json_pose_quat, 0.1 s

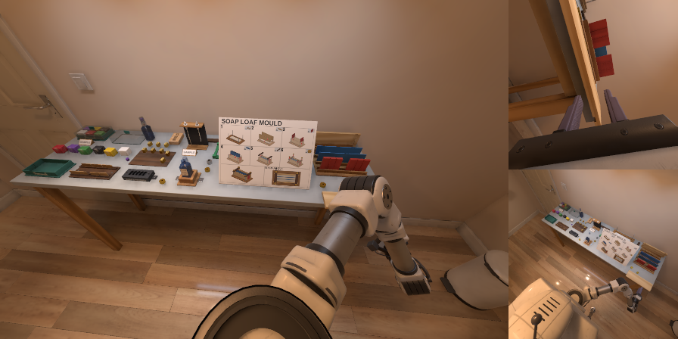R 678 -434 877, 100 2 -5, 5 0 100, 40. Base. Camera 252 8 1485, 73 7 -68, 10 -100 0
{"arm": {"position": [0.678, -0.434, 0.877], "rotation": [0.484, 0.508, 0.517, 0.491], "gripper": 0.040}, "base": [0.000, 0.000, 0.000]}

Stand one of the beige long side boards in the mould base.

{"arm": {"position": [0.688, -0.433, 0.872], "rotation": [0.499, 0.492, 0.503, 0.506]}}
